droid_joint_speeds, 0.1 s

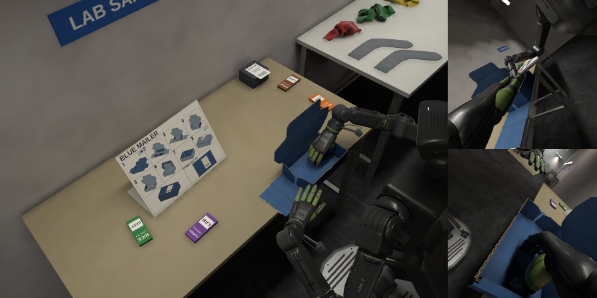R joints 50 30 -47 102 80 -83 -35, 428 -52 867, 1 0 -100, -1 100 0, 58, tips 14 10 124, 22 83 125, 4 83 125, -13 86 122, -28 88 109. L joints -26 46 36 133 113 -75 -56, 279 241 926, 22 -43 -87, -25 84 -48, 30, tips 55 -104 74, 26 -144 96, 4 -154 102, -18 -145 97, -40 -123 85. Torso joints 369. Base. Camera -117 914 2186, 51 -40 -76, -68 -73 -7

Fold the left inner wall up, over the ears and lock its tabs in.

[0.00, 0.00, 0.00, 0.00, 0.00, 0.00, 0.00, 0.36, 0.000, 0.000, 0.000, 0.000, 0.000, 0.000, 0.000, 0.000, 0.000, 0.000, 0.000, 0.000, 0.000, 0.000, 0.000, -0.43, -0.36, 0.61, 0.05, -0.17, -0.19, 0.10, 0.68, 0.000, 0.000, 0.000, 0.000, 0.000, 0.000, 0.000, 0.000, 0.000, 0.000, 0.000, 0.000, 0.000, 0.000, 0.000, -0.002, 0.000, 0.000, 0.00]
